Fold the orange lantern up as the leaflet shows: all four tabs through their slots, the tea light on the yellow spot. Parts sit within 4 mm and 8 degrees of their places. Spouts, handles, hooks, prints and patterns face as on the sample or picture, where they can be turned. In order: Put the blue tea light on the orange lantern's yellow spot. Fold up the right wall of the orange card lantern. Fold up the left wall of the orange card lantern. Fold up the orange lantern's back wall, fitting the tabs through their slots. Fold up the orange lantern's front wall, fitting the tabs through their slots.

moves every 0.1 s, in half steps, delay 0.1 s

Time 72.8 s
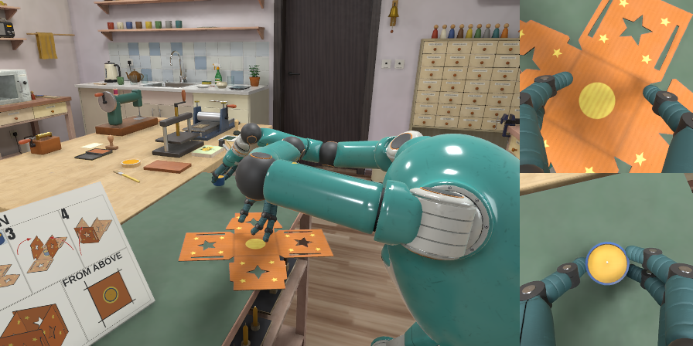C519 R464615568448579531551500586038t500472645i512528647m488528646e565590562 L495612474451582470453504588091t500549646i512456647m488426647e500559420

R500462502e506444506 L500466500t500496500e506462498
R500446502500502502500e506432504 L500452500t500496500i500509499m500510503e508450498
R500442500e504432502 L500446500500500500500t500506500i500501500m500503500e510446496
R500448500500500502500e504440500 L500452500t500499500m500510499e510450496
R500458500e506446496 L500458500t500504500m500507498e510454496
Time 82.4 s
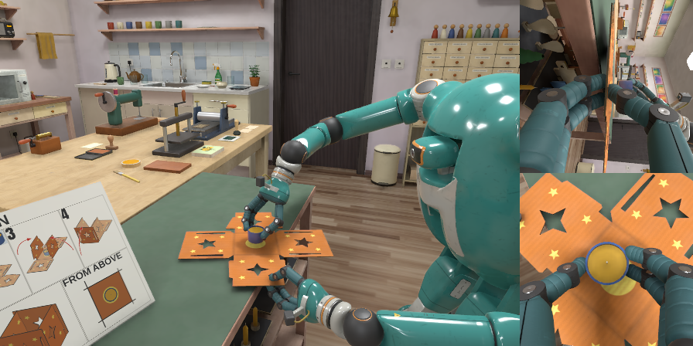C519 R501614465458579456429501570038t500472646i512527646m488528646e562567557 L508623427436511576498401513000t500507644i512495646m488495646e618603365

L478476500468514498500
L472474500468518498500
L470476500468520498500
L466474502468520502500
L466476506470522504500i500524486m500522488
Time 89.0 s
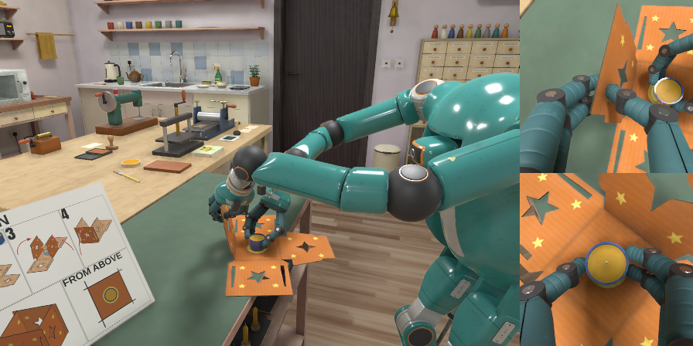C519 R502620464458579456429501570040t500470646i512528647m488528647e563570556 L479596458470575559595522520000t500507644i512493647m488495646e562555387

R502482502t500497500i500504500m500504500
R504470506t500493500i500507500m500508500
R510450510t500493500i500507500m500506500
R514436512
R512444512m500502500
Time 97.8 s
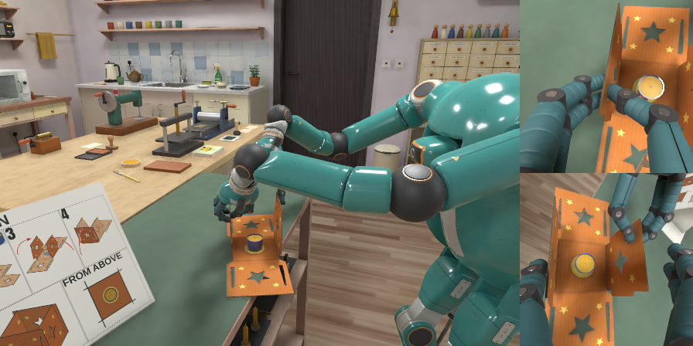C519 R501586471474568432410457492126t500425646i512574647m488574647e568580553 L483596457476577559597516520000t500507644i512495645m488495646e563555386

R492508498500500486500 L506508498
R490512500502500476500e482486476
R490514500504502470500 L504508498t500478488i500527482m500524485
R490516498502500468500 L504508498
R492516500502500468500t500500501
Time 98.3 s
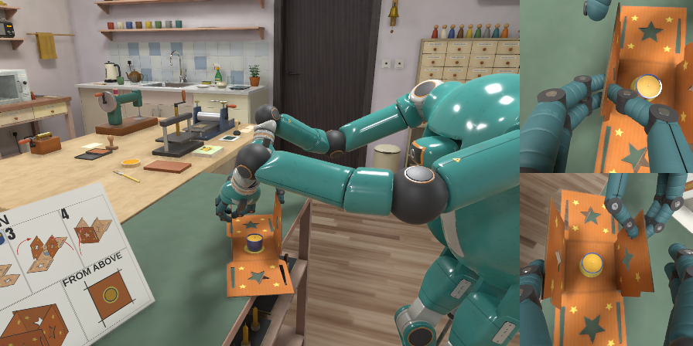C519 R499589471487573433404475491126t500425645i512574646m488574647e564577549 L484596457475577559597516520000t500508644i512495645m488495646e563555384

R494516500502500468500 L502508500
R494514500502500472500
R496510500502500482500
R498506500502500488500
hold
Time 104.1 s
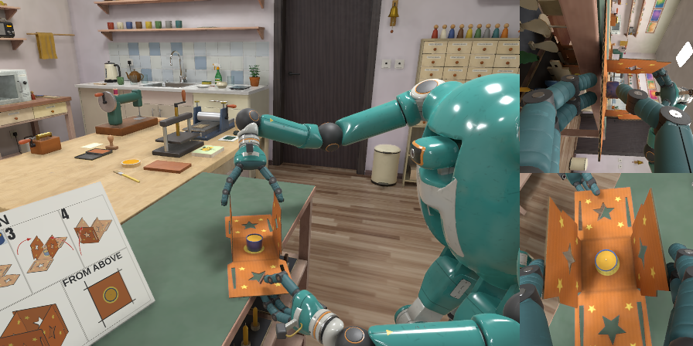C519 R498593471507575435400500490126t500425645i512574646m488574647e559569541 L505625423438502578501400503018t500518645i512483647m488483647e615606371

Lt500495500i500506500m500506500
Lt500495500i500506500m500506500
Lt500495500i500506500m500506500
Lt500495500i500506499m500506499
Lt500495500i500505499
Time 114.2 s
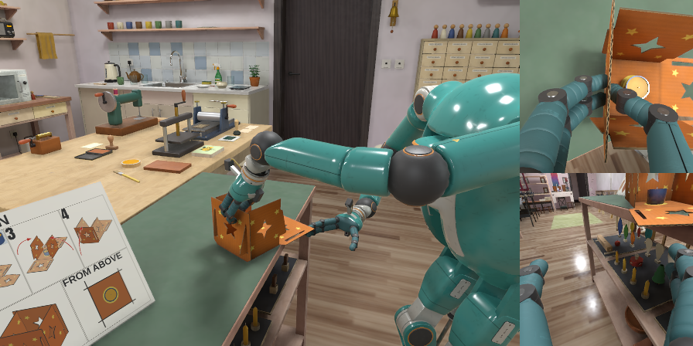C519 R555634490435506424424501565126t500425645i512574646m488574646e631596590 L485596457466584541572495570000t500508645i512496645m488495646e562546384

hold
R490498492 L500504500
R480498482
R470496474500502500500 L500506498
R468492472 L500506498
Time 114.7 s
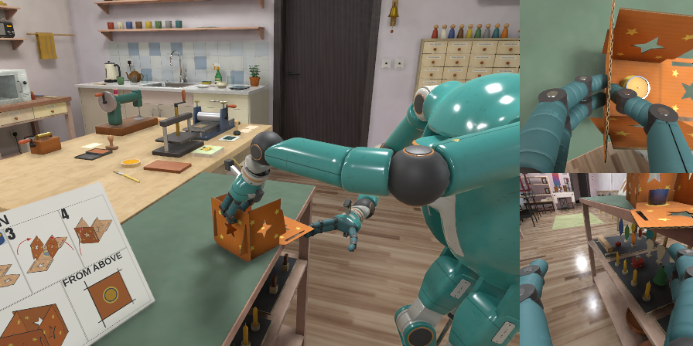C519 R553634488435506424424501565126t500425645i512574646m488574646e629597588 L485596457465584541571495570000t500508645i512496645m488495646e562546384

R478484482502500498500 L500506498
R490474492504500496500 L500506498498500498500
R498460496506500496500
R498446494506500494500
R492436488506500494500
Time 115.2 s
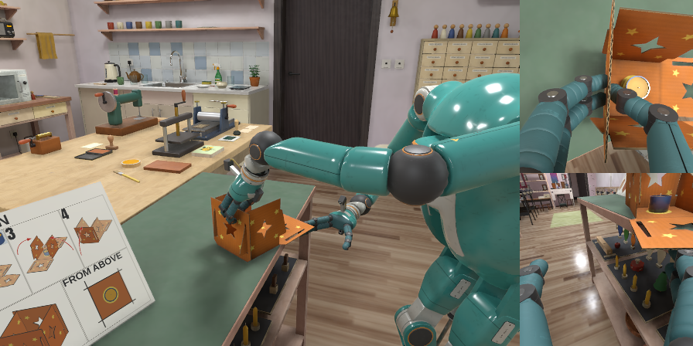C519 R548628484435510425424501565126t500425645i512574646m488574646e633601584 L485597457466585541571495570000t500508645i512496645m488495646e562546384

R486434484508500494500
R480434482508500494500e522544428
R476438478508500492500e490536436
R470442470508500492500i500499500
R464448466508500492500
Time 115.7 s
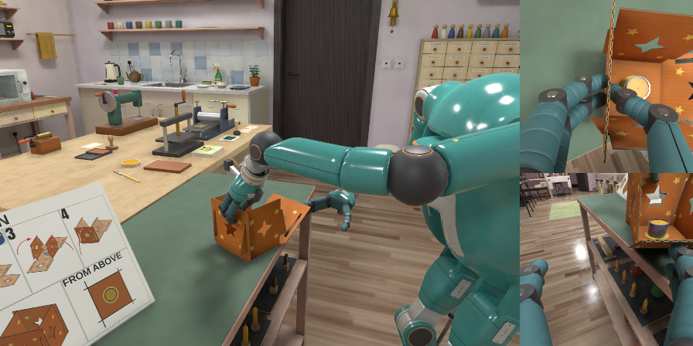C519 R545611480436519425424501565126t500425645i512574647m488574646e642612567 L485597457466585541571495570000t500508645i512496645m488495646e562546384

R460454462508500492500
R458460458510500494500
R458468458508500494500
R460478460508500494500
R470486470506500496500
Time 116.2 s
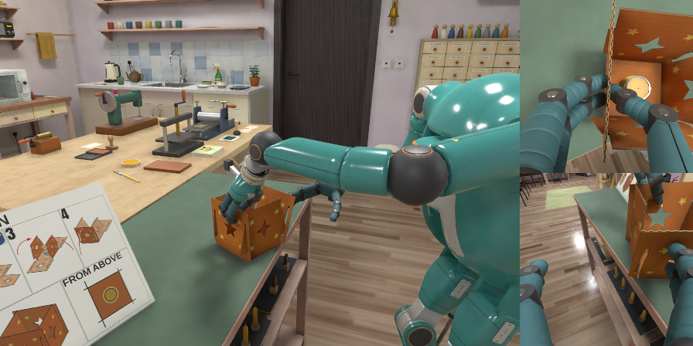C519 R534599470438529427424501565126t500425645i512574646m488574646e625617552 L485597457466585541571495570000t500508645i512496645m488495646e562546384

R480494482504500498500
R488498490 Lt500474485i500524486m500523487
R492498492502500498500i500501500
R492500492
R490500492i500500501 L502506500
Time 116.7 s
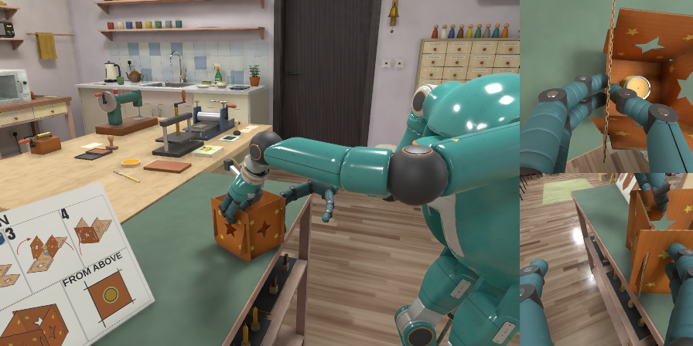C519 R529598465438533428424501566126t500425645i512574646m488574646e616617546 L485597457466585541571495570000t500508645i512495646m488495646e562546384

R492500494i500500501 L504506502498500502500
R494498494
R494500496i500499500 L504506502
R494500496 L504506502498500500500
R496500496502498498500
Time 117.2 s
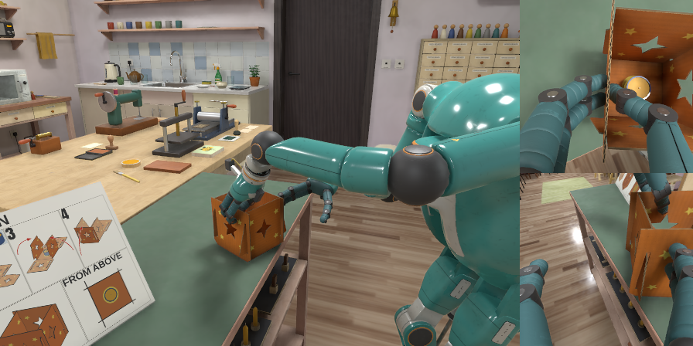C519 R528597464438533429425501566126t500425645i512575647m488574646e615617545 L485597457465585540571497570000t500508645i512495646m488495646e562546384

L502506500
hold
hold
R498502500i500498501 L502506502498500500500
R500502502 L504506502498500502500
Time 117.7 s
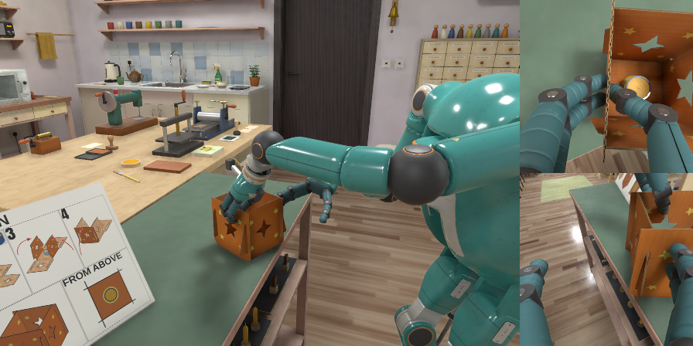C519 R528597464438534429425501566126t500425645i512575646m488574646e614617544 L485597457464585539571497570000t500508645i512495646m488495646e562546384

R502504504
R504502506 L504506502498500502500
R506500508 L504506502
R508498508 L502506502498500502500
hold
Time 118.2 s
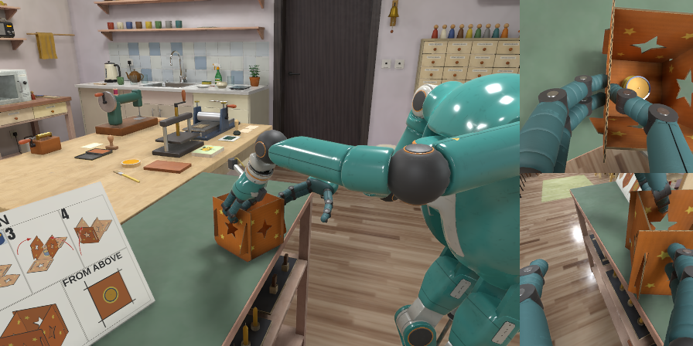C519 R529597465439534429424501565126t500425645i512573647m488574646e615617546 L486597458462584538571500570000t500508645i512495646m488495646e562546383

Ri500501499
hold
hold
L500500500
hold
hold
hold
L500500500
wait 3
R508498510 L500502500t500481490i500517491m500517491
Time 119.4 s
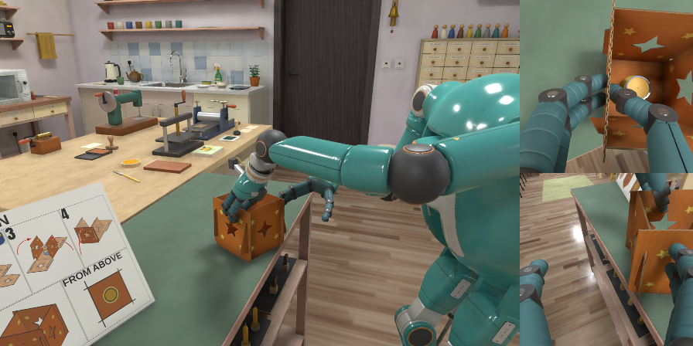C519 R529597466439534429424501565126t500425645i512574646m488574646e615617547 L486596458462585538571501570000t500508645i512495646m488495646e562546383

R516492524 L500506500t500494498i500505498m500505498
R524486538 L500504500498500500500t500501500i500499500m500499500
R530482546 Lt500502500i500498500m500498500
R528484542 L500502500t500503500i500497500m500497500
R520490530 L500498500t500504500i500495500m500495500
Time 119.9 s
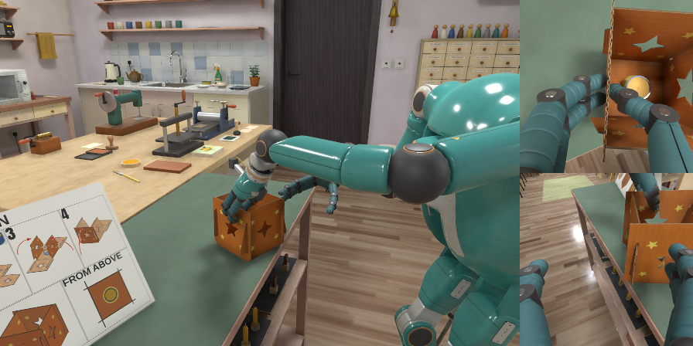C519 R534594473439534429424501565126t500425645i512574646m488574646e619616553 L486597458462585537571501570000t500510645i512493646m488493647e562545383

R508494516 L500488500t500513500i500486500m500486500
R502498504 L500472498t500518500i500481500m500481500
L500452498t500514500
L502436496
L506424494
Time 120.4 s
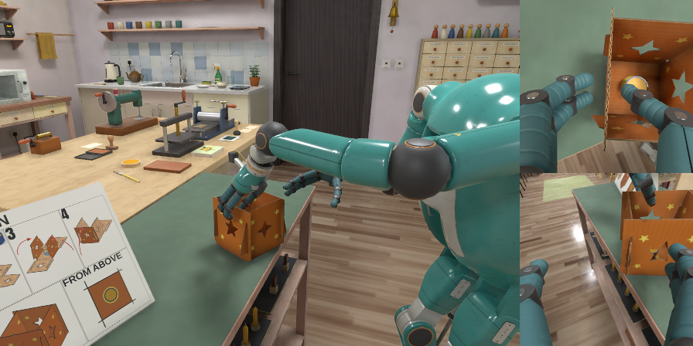C519 R537593477439534429424501565126t500425645i512574646m488574646e621615557 L486591458462585537571501570034t500527646i512476646m488476647e562543383

L510426490
L508442492
L504462494
R500500500 L502484498
hold
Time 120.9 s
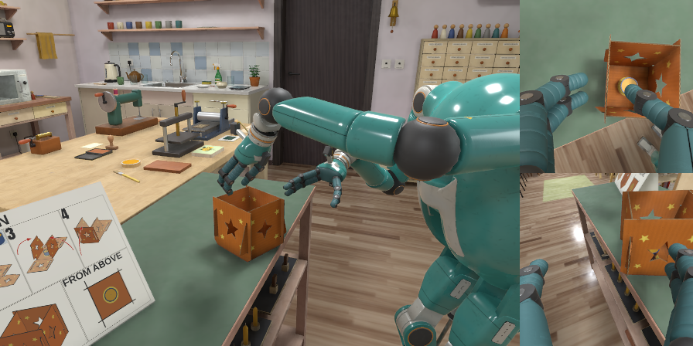C519 R537593477439534429424501565126t500425645i512574646m488574646e621615557 L488574456462585537571501570040t500529645i512472646m488472647e562534381

L500500500
hold
hold
hold
hold
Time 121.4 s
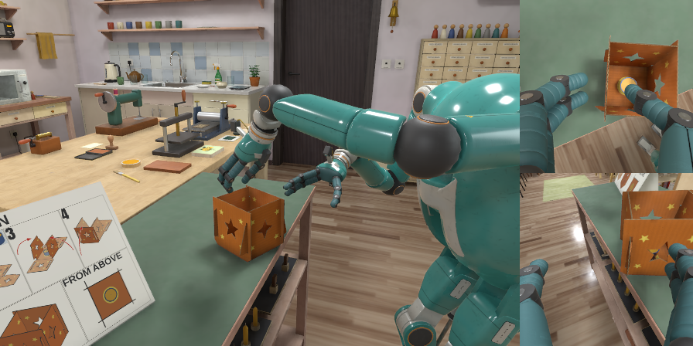C519 R537593477439534429424501565126t500425645i512574646m488574646e621615557 L488574456462585537571501570040t500529645i512472646m488472647e562534381

hold
hold
hold
hold
hold
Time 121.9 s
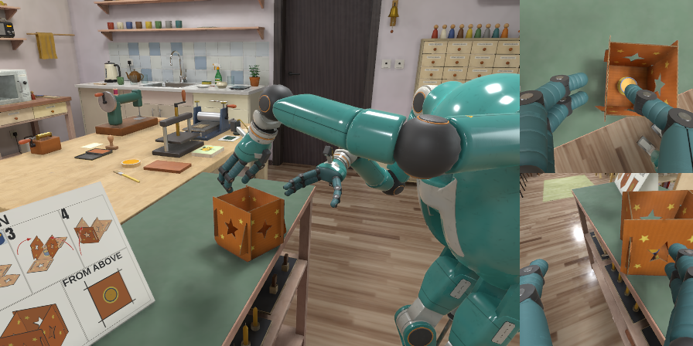C519 R537593477439534429424501565126t500425645i512574646m488574646e621615557 L488574456462585537571501570040t500529645i512472646m488472647e562534381

done
